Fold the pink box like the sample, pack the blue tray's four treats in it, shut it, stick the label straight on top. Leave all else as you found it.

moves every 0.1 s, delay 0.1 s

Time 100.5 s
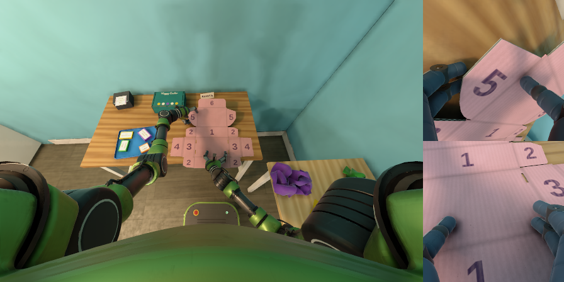C561 R507706344518548586598492484098t500442645i512557647m488557647e568653231 L469698413544580540565440547067t500543642i512458643m488459643e440638300 E500561

L510481493516512493500t500501502i500499502
L509478491518514491500t500502503i500498503m500500503
L508476490518515490500t500501502i500499502m500501503
Rm500499500 L507473489516516489500t500502502i500498502m500501503
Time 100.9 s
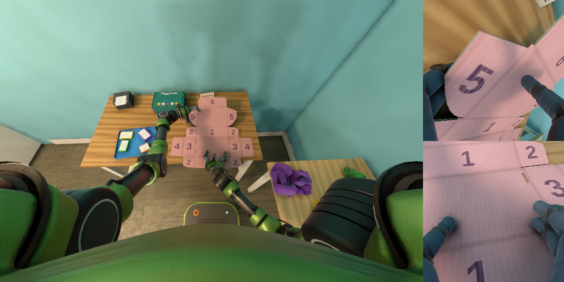C561 R507706344518548586598492484099t500441645i512557647m488557647e568653231 L473692411555569546565430528073t500545644i512456646m488453645e439639299 E500561

L504470488514517488500
L502467486512518486500t500502500i500498500m500502501
Rt500498500 L500465484509518484500t500502500m500503501
L498463482506518483500t500502500i500498500
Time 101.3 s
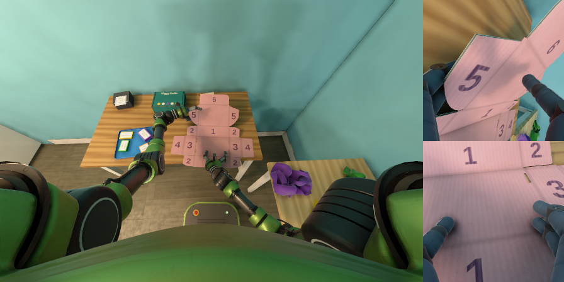C561 R507706344518548586598492484101t500440645i512557647m488558647e568653231 L474683407572554544558419505077t500547646i512454647m488451647e435636303 E500561

Rt500499500 L497462479502517482500m500504500
Rm500498500 L496461476497517482500
Rt500499500 L494463472493517482500m500505500
Rt500499500 L492466468490516483500m500504500
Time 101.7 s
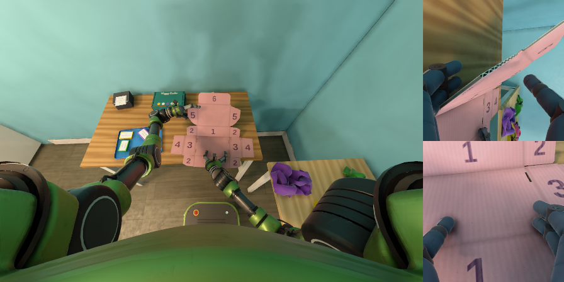C561 R507706344517548586598492484101t500440645i512557647m488558646e568653230 L473671401588537530541409494079t500548646i512452647m488452647e432632307 E500561

Rt500500501m500497500 L490470463489513485500
Rt500501500 L489475458489510487500
L488482453492505491500
L488487450495501495500m500501499
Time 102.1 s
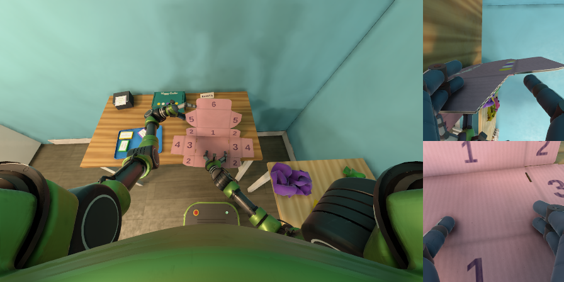C561 R507706344517548586599493485100t500440646i512557647m488558646e568653230 L470662389596525514525403500078t500548646i512452647m488454647e431637300 E500561

Rt500505501i500496500m500495501 L488493448498498498500
Rt500506501 L489497447499497500500
Rt500505501i500497500m500496501 L492503447499495501500
Rt500504501i500500501 L495509447499494502500m500499500
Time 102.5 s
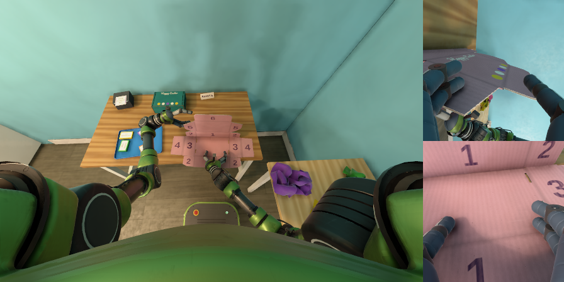C561 R507706344517548586599492485098t500441645i512554647m488558646e568653231 L467659373596523515523403503078t500548646i512452647m488455646e434648281 E500561

Rt500503500i500501500m500497500 L498515449499492502500m500498500
Ri500502500 L499519450499492502500
Rt500502500 L500524453499492502500m500498500
Rm500498501 L500524460499494502500m500498500
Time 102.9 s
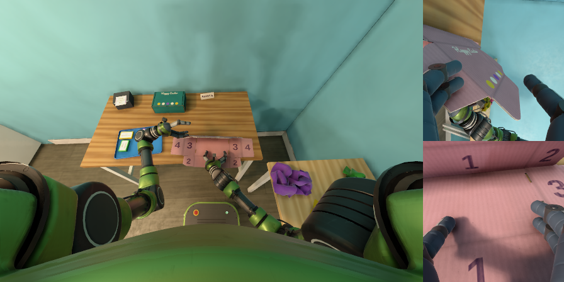C561 R507706344517548586599492485099t500441645i512555647m488559646e568653231 L465664358594526523525403506078t500548646i512452647m488454646e439654262 E500561

L501509487500499501500
Rt500502501i500501500 L501489517500503499500m500498500
L502475543501507497500
L503473557500509497500m500498500
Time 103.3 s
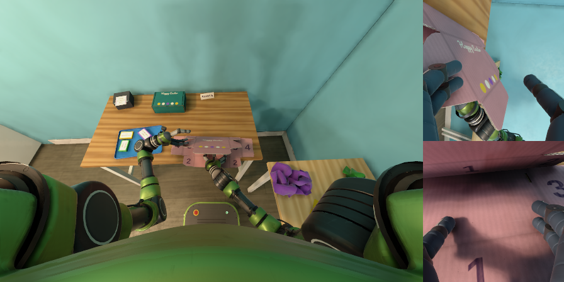C561 R507706344517548586599492485099t500441645i512556647m488558647e568653231 L465666355593526524526404506079t500548646i512452647m488453647e438653264 E500561

L505478563500510497500
Rt500503500m500497500 L506485566501509498500
Ri500499500 L502494565
L493502563502503501500
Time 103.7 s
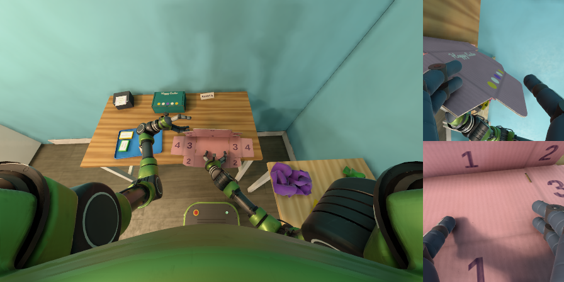C561 R507706344517548586599492485099t500441645i512556647m488558646e568653231 L467660374596523514523403503079t500548646i512452647m488452647e432645288 E500561

L477507552503498504500
Rt500502501 L462511541505493507500m500501500
Ri500501500m500497501 L455518526506490512500
Rm500498501 L458525513506489515500
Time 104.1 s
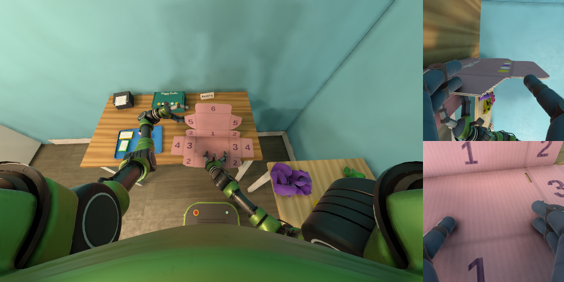C561 R506706343517548586599492485099t500441645i512556647m488559646e568653230 L459662391595526517526404500079t500548646i512452647m488452647e425632305 E500561

L471535500505492519500
Rt500501500 L485543491504496522500
L497549485504500524500
Rt500502500i500499500m500497500 L502548483503501523500
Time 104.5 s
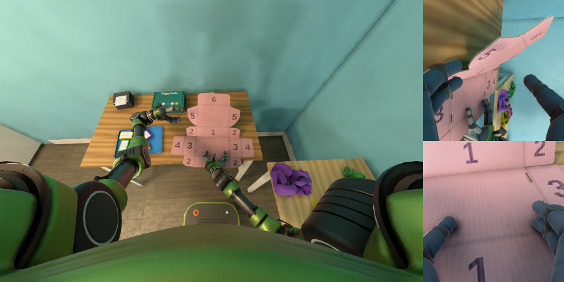C561 R507706344517548586599492485099t500442645i512556647m488559647e569653231 L450674392586543526545411497079t500548646i512452647m488452647e423634302 E500561

L503535486502501517500
L502520491501501510500
Rt500502501i500501500
Rt500501501
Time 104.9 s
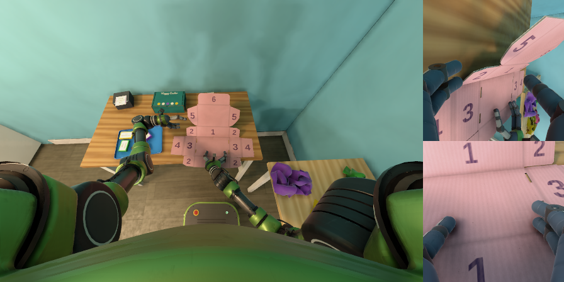C561 R507706344517548586599492485099t500441645i512556647m488559646e568653231 L450685388578557527560420495079t500548646i512452647m488452647e425637298 E500561

hold
Rt500501500m500498500
Rt500502500
Rt500503500i500499500m500497501
hold
Rt500502501
hold
Rt500501500i500500499m500498500
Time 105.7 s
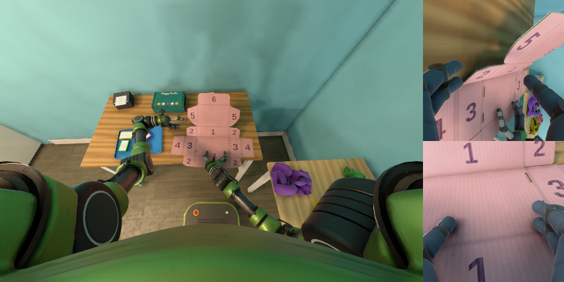C561 R507706344517548586599492485099t500441645i512556647m488558646e568653231 L450686388577558527561421494079t500548646i512452647m488452647e425637298 E500561

Ri500501500
Rt500502500i500501500m500497500 L501500499
hold
Rt500501501m500498501
L509507502503501501500
L522521506508502503500
Rt500501500m500498500 L535528507510502503500
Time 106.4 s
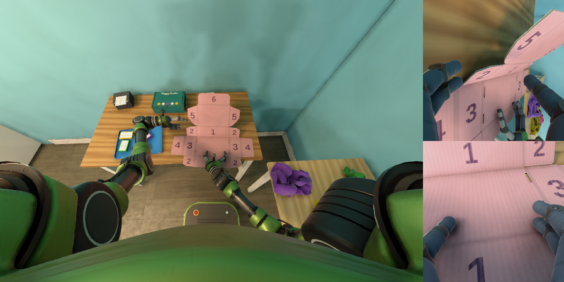C561 R507706344517548586599492485099t500442646i512557647m488558647e569653231 L453688389577557528561422492079t500548646i512452647m488452647e426637300 E500561

Rt500503500i500498500m500497500 L544527505508502503500
Rt500504500m500496500 L542518497504501502500
L533509485500500502500
Rt500503501 L522502473497500502500
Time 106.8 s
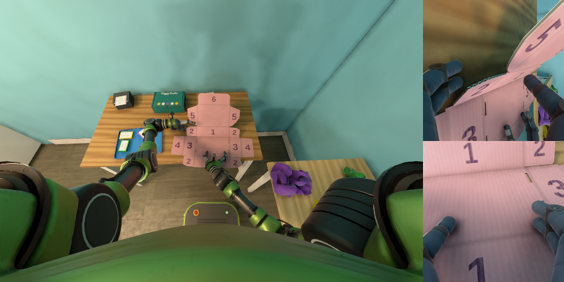C561 R506706344517548586599492485098t500442645i512555647m488559646e568653230 L465695388576558530563424486079t500548646i512452647m488452647e431638299 E500561

Rt500502501i500501500m500497501 L512496465495499502500
L508492463494500502500
Rt500501500 L510488464493500500500
Rm500498500 L516485468493500499500
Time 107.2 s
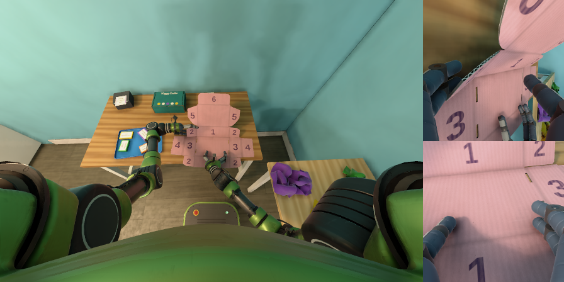C561 R507706344517548586599492485098t500442646i512556647m488559646e568653231 L469693378574561527565425491079t500548646i512452647m488452647e435647285 E500561

L522483471493500497500
Ri500501500 L527484475495501497500
L532486479497501496500
L535491484499501496500m500502500
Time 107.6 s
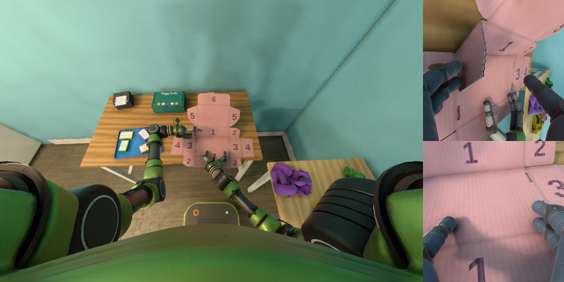C561 R507706344517548586599492485098t500442645i512556647m488559646e568653231 L476689370576561523563423495079t500548646i512452647m488451646e439651275 E500561

L538496488
L539500492500500497500
L540503495
L523504494499500499500t500498500i500501500m500502500
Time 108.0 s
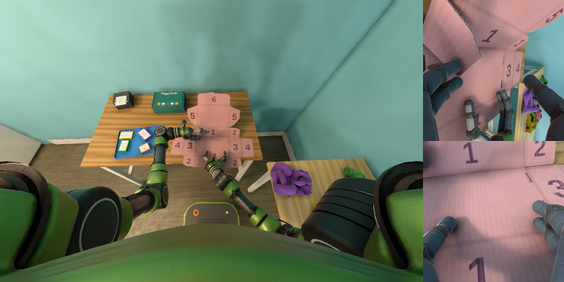C561 R507706344517548586599492485098t500442645i512556647m488559646e568653231 L488688367578559522561421495079t500548646i512452647m488453646e442652271 E500561

L492503489t500494500i500505500m500505500
L467502483497499501500t500488499i500510500m500509500
L458501476495497503500t500480497i500516499m500516499
R503499500497501499500 L465501472492494507500t500483497i500514499m500514498
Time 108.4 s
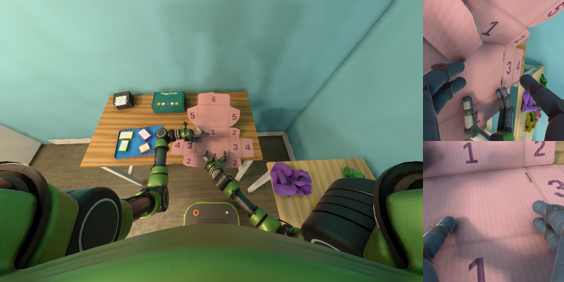C561 R506706344517548586599492485099t500442645i512556647m488559646e568653231 L483689362577560521562421498059t500537645i512460647m488461646e441653267 E500561

R504490503494500499500 L478501468490491511500t500489497i500510499
R506485508489500499500 L489501465489488514500t500495497i500506499m500505497
R505483513484498501500 L496501463489487515500t500491496i500509498m500508497
R504486516480497502500 L502502458490487515500t500512494i500492493m500492493
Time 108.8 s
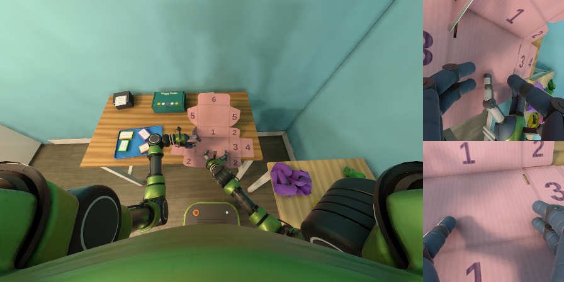C561 R508703346518557581598490485097t500442645i512556647m488557646e567653230 L477690352566572522571431514036t500524641i512471645m488472643e443655252 E500561

R503489518478496503500 L509505451490489515500t500513495m500491494
R503491519477496504500i500499500m500499500 L515509444491490514500t500512495i500490494m500491494
R503492519477496504500 L519511440492491514500t500504496i500498494m500497496
R504492519477496504500t500503500m500497500 L522516440493490511500t500498499i500501500m500501500
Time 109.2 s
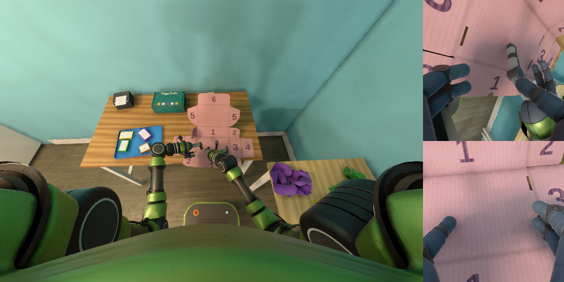C561 R509701351512575565599491491097t500443645i512556647m488557646e560654237 L480693336551584521578445529054t500536635i512464638m488465636e445654233 E500561

R505492520477496504500t500507501i500496501m500495501 L524523444496487506500t500500498i500502496m500500498
R506492520476496503500t500502500i500499500m500498500 L523532453498485502500t500497499i500502500m500502499
R506493520476496503500t500499500 L519538464500485500500t500494498i500505499m500505498
R505495519476497503500m500501500 L513540479501488499500t500500499i500499500m500499500
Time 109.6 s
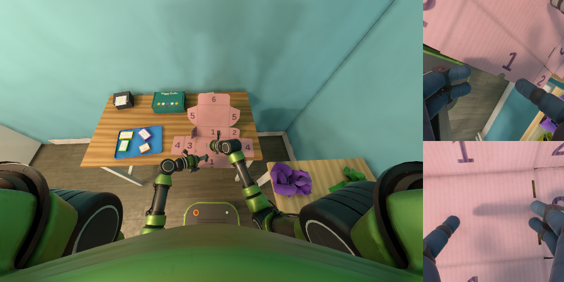C561 R510700357507588547600493497090t500447646i512554647m488553647e554655247 L487700322543587523577451541051t500534633i512466636m488466635e442651218 E500561

R505498518476497503500 L507538494t500503499i500499498m500498499
R504502517476497502500 L503530507t500504500
R503507516476497502500 L502518515m500499499
R502512513478497502500 L501508519500499500500
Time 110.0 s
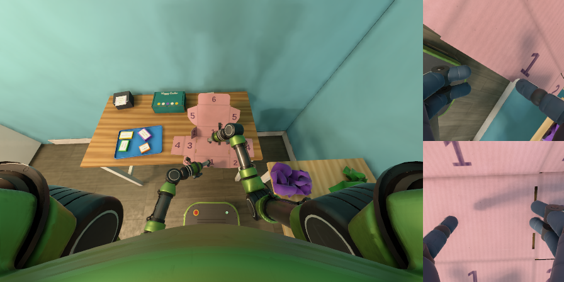C561 R512700363503598520600497502093t500444646i512555647m488554647e549652269 L489712320542586527573450547052t500535633i512466634m488466634e439649215 E500561

R502516510481497502500i500499500 L501502521
R501518507486498501500 L500500518
R501519504491499500500
R500516501 L500500505
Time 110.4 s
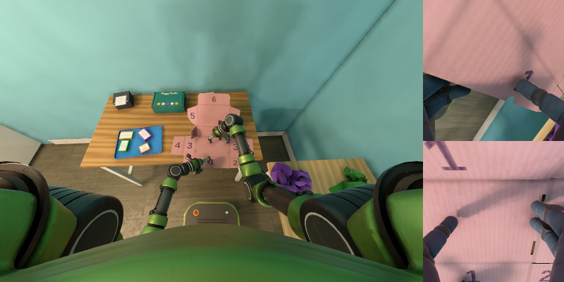C561 R512706365501600502600499505093t500444646i512554647m488554647e547648280 L489712326542587528572450548052t500535633i512466634m488466634e440651220 E500561

hold
hold
hold
Rt500501500
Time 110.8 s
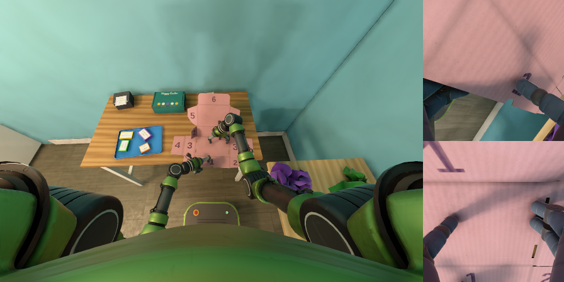C561 R512707366501600500600499506093t500444645i512554647m488555646e547648283 L489713327542587528572450547052t500535633i512466634m488466634e440651221 E500561

hold
Rm500499500
L500495500
L500488500
L499479501
L499473501500501500500
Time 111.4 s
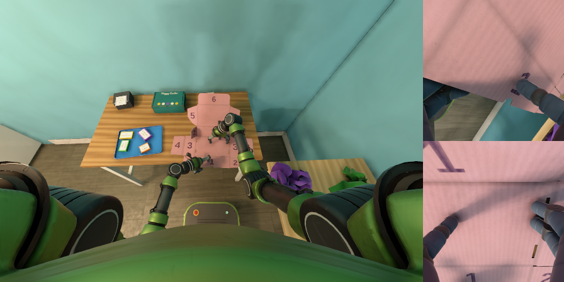C561 R512707366501600500600499506093t500445645i512555646m488555646e547648283 L489711327542587528572450548052t500535633i512466634m488466634e440651221 E500561

L500469504500504500500
Rt500500501m500498501 L501468507500509500500
L501468511500514500500
Rt500501501 L501470515500519501500i500504499
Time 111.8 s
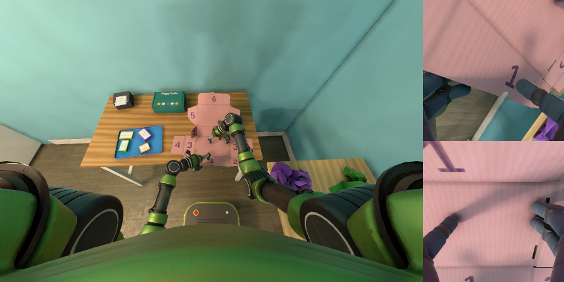C561 R512707366501600501600499505093t500444645i512554647m488555646e547648283 L490702328544586526574449544054t500535633i512462635m488466634e441652223 E500561

Rt500501501 L500473519500522501500
L500477523500524501500i500507498
L500483526500524501500i500508497
L500488529500524501500i500509497
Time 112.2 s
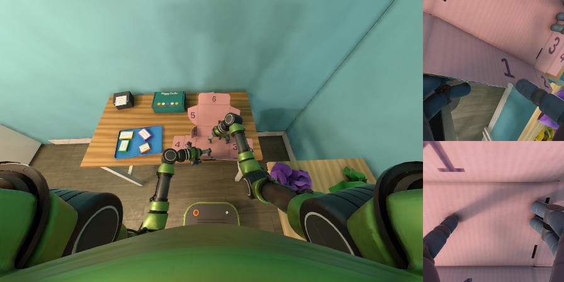C561 R512707366501600500600499505093t500444646i512554647m488554647e547648283 L490694334548586515582450526055t500535633i512461635m488466634e444655237 E500561

L500494531500522502500i500509497
L500500532499517503500i500508498
L501506532499511505500i500507498
L502512531499506507500i500505499
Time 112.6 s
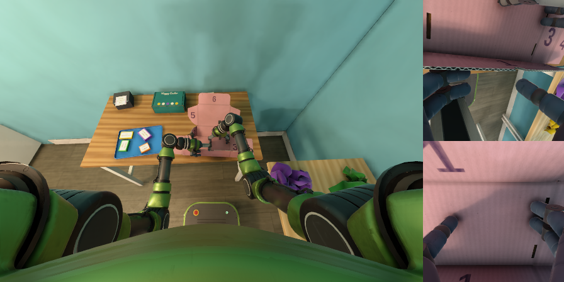C561 R512707366501600500600499505093t500444646i512554647m488554647e547648282 L490693342548587504587451508052t500535633i512467633m488466634e445655255 E500561

L502514525500503507500
L502514517i500501501
Rt500502500 L501512509i500499501
L501510505i500497502
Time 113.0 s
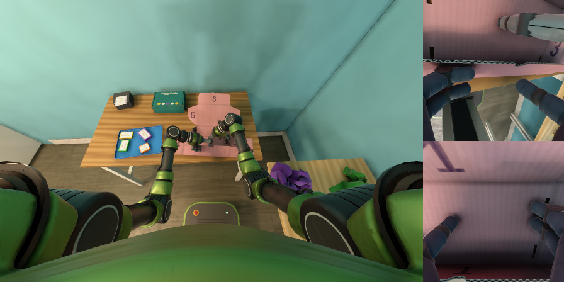C561 R512707366501600500600499505093t500444646i512554647m488554647e547648282 L490697349543590502590457505050t500535633i512471632m488466634e445654262 E500561

L501509503i500496502
Ri500499500m500498501 Li500494503
Li500492504
Li500490505
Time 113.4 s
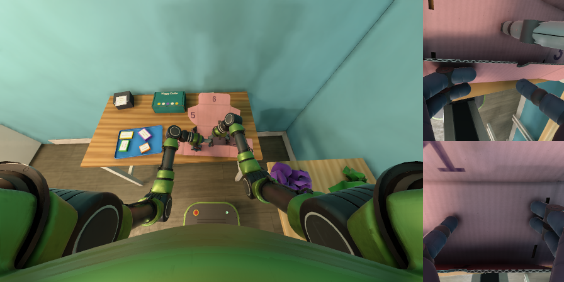C561 R512707367501600501600499505093t500445645i512554647m488555647e547648283 L490698351542591503591458505049t500535633i512473630m488466634e445654263 E500561

Li500489506
Li500488506
Li500486506
Ri500501500 Li500485506
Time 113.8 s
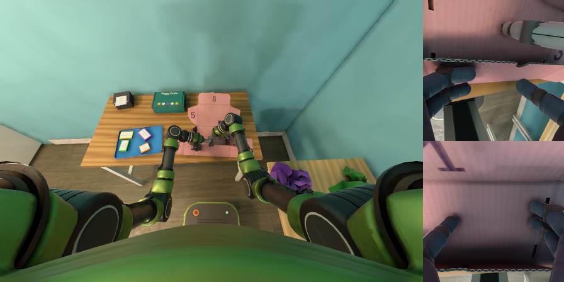C561 R512707367501600501600499505092t500445645i512554647m488554647e547648283 L490698351542591503591458505049t500535633i512472631m488466634e445654263 E500561

Ri500501500 Li500484506
Rm500497500 Li500483506
Li500482506
Li500481506
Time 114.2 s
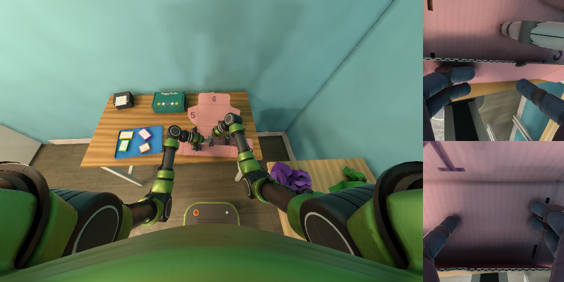C561 R512707367501600501600499505093t500444645i512554647m488554646e547648283 L490697351541591503591458505050t500535633i512471632m488466634e445654263 E500561

Rt500502501 Li500480506
Ri500499500 Li500479506
Ri500500501 Li500478506
Ri500500501 Li500477505
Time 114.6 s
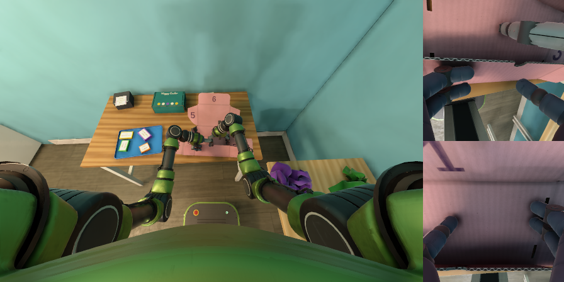C561 R512707367501600501600499505093t500444646i512554646m488554646e547648283 L490697351541591503591459505050t500535633i512470633m488466634e445654263 E500561

Ri500500501m500498501 Li500477505
Ri500501500 Li500476505
hold
Rt500503501 Li500475504
Li500474504
hold
R501508498t500503500m500499501 Li500473504
Li500473503
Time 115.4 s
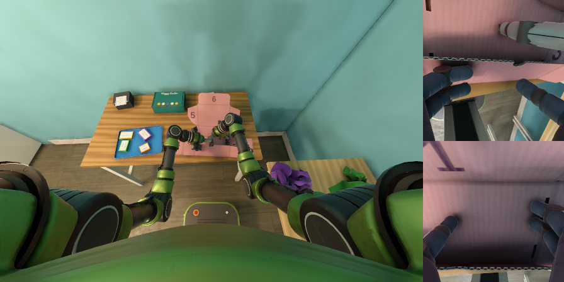C561 R512707367501600501600499505092t500444646i512554647m488554647e547648283 L490697351541591503591459505051t500535633i512468634m488466634e445654263 E500561

Li500472503
hold
Li500472503
Li500472503
Ri500499500
Rt500504500i500499500m500500501 Li500472503
Rm500500501
Rm500500501
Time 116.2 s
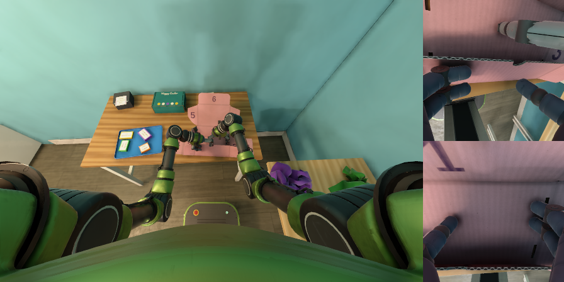C561 R512707367501600501600499505092t500444645i512554647m488554647e547648283 L490697351541591503591458505052t500535633i512466634m488466634e445654263 E500561

Rm500500501 Li500472503
Rt500503501m500501500
Rm500500499 Li500471503
Rm500500499
Rm500501500
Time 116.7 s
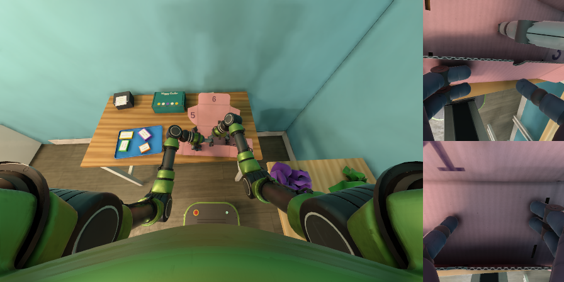C561 R512707367501600501600499505092t500444645i512554646m488554646e547648283 L490697351541591503591458505052t500535633i512466634m488466634e445654263 E500561

Ri500501500
Rm500501501
Rt500504501
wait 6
Rt500503501
hold
Li500471502
hold
hold
hold
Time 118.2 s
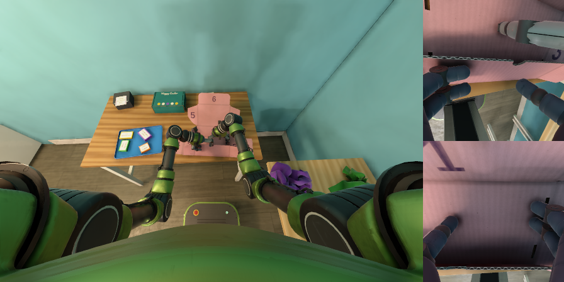C561 R512707367501600501600499505092t500445646i512554646m488554646e547648283 L490697351541591503591458505053t500535633i512465634m488466634e445654263 E500561

Li500473503
Rm500502500
hold
hold
hold
Rt500503500m500502501 Li500474503
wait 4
Li500475503
Rm500502500
hold
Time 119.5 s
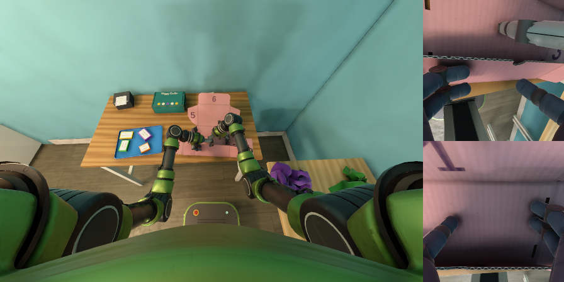C561 R512707367501600501600499505092t500445645i512554646m488554647e547648283 L490697351541591503591458505053t500535633i512465634m488466634e445654263 E500561

hold
Li500475504
Li500476504
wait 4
Rt500502501 Li500476504
hold
hold
L497497491499500496500
L497486480500499493500
L497483468500494492500i500479503
L498483461500489493500i500488501
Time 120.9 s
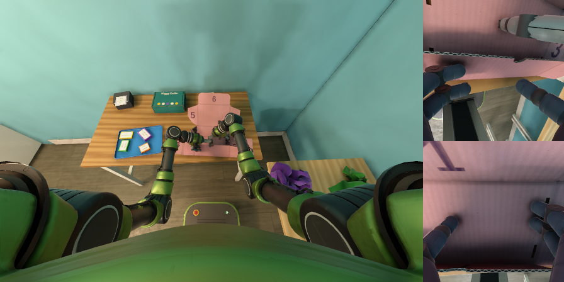C561 R512707366501600500600499505092t500445646i512555646m488554647e547648283 L490695347544590504589456506060t500535633i512450638m488466634e445655256 E500561

Ri500499500m500502500 L498478459499487500500i500497500
L498473462498489507500i500508499
L499476474498493508500i500518497
Li500519496
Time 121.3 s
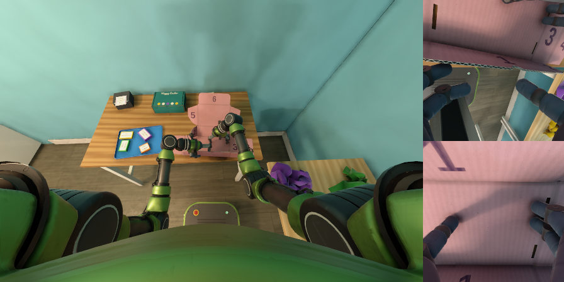C561 R512707366500600500600500505092t500445646i512555646m488554646e547648283 L489688335543590508588456517061t500535633i512448637m488466634e444655242 E500561

Rt500501500 Li500514497
hold
hold
Rm500502501 Li500502500
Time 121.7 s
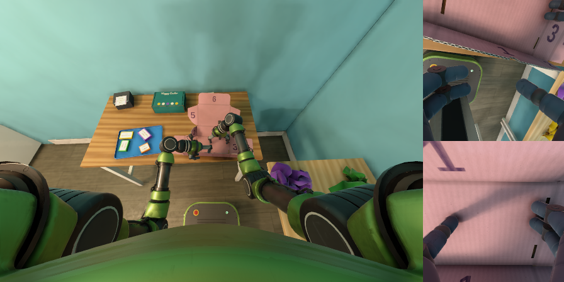C561 R512707366501600500600499505092t500445645i512555646m488554646e547648283 L489685333540591508589459519053t500535633i512465634m488466634e444655240 E500561

Ri500498501
hold
Ri500499501
L500501500
Ri500499500
Rm500502500
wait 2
Rt500500501 L495500514501502508500t500498500i500501500m500501500
L488499529501505515500t500496499i500503499m500503499
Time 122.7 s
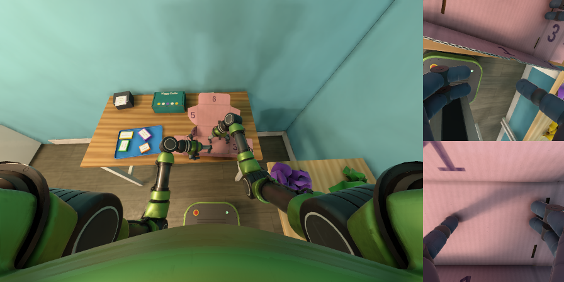C561 R512707366501600500600499505092t500445645i512554647m488554647e547648283 L489686333540591508589460519052t500535633i512466634m488466634e444655241 E500561

L484498542501507521500t500499500i500501500m500501500
L481498546501508524500t500496498i500503499m500503499
Ri500499500 L481498547501508525500t500501500i500499500m500499500
L480498548502508524500t500498499i500502499m500502499
